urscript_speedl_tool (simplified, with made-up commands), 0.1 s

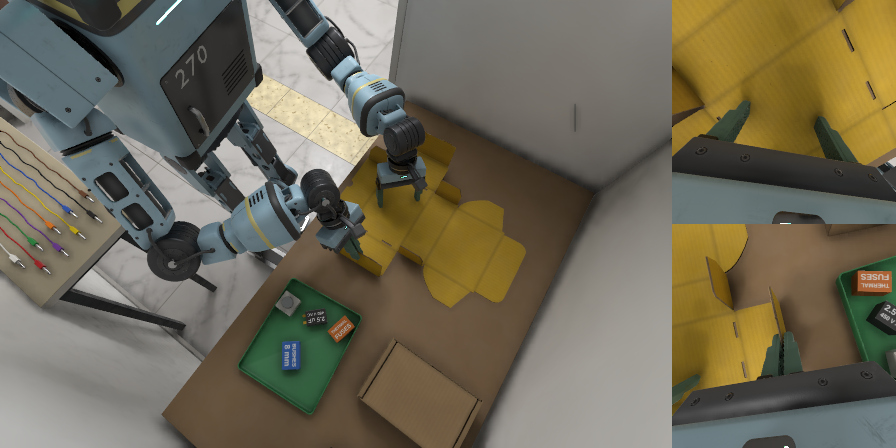R 18 816 268, 36 86 -35, -58 -9 -81, 3. L 136 859 431, 5 96 -26, -98 0 -17, 90. Base. Camera 876, -3 92 39, 100 4 0

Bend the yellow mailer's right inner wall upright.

right: speedl(in_tool([0.072, -0.045, -0.112, -0.24, 0.01, -0.08]), a=5)
right: rq_move(241)
left: speedl(in_tool([0.000, 0.000, 0.000, 0.00, 0.00, 0.00]), a=5)
left: rq_move(46)
set_base([0.000, 0.000, 0.00])
